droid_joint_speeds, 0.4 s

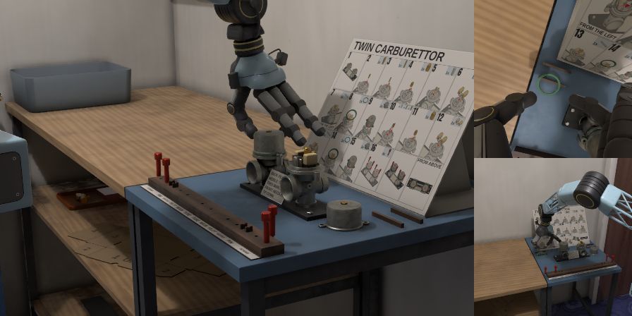R joints -47 61 -45 79 46 48 77, 856 279 882, 19 -3 -98, 9 -99 5, 56, tips 0 -41 164, 30 122 159, 0 39 166, -30 124 157. Torso joints 509. Base. Camera -172 -953 1232, 59 77 -24, 79 -62 -3

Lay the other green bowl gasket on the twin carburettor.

[0.02, 0.10, 0.05, -0.06, 0.05, -0.06, 0.10, 0.63, 0.000, 0.000, 0.000, 0.000, 0.000, 0.000, 0.000, 0.000, 0.000, 0.000, 0.000, 0.000, 0.000, 0.000, 0.000, 0.000]
